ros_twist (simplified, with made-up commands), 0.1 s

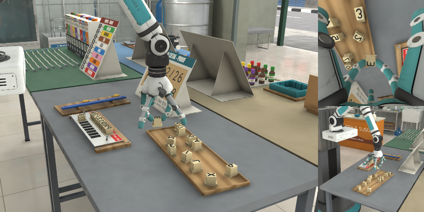R 572 -18 94, 0 0 -100, -44 90 0, 155, tips 0 -119 127, 112 -36 129, 12 16 148, -69 95 130, -20 -7 149. Base. Camera 197 -1053 530, 33 88 -34, 94 -34 0

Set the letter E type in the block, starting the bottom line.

twist: {linear: {x: -0.144, y: 0.065, z: 0.008}, angular: {x: -0.01, y: -0.01, z: -1.76}}
gripper: {position: 0.153}
thumb: {thumb_x: 0.000, thumb_y: 0.000, thumb_z: 0.000}
index: {index_x: 0.000, index_y: 0.000, index_z: 0.000}
middle: {middle_x: 0.000, middle_y: 0.000, middle_z: 0.000}
ring: {ring_x: 0.000, ring_y: 0.000, ring_z: 0.000}
little: {little_x: 0.000, little_y: 0.000, little_z: 0.000}
cmd_vel: {linear: {x: 0.000, y: 0.000}, angular: {z: 0.00}}
